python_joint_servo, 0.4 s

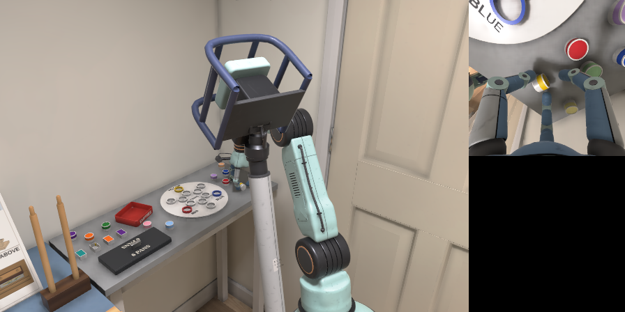R joints 6 10 89 2 64 44, 515 -47 26, 4 0 -100, 63 -78 2, 43, tips 0 -29 147, 27 15 147, -25 15 147. Torso joints 16. Base. Camera -656 670 787, 78 -46 -42, -51 -86 0
arm.servo_j([0.106, 0.183, 1.562, 0.036, 1.117, 0.776])
arm.gripper.move(0.043)
arm.move_thumb(0.000, -0.029, 0.147)
arm.move_index(0.027, 0.015, 0.147)
arm.move_middle(-0.025, 0.015, 0.147)
torso.move(0.016)
base.move(0.000, 0.000, 0.000)

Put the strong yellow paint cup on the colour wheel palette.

arm.servo_j([0.106, 0.188, 1.571, 0.036, 1.099, 0.777])
arm.gripper.move(0.015)
arm.move_thumb(0.000, -0.021, 0.146)
arm.move_index(0.018, 0.011, 0.145)
arm.move_middle(-0.018, 0.010, 0.145)
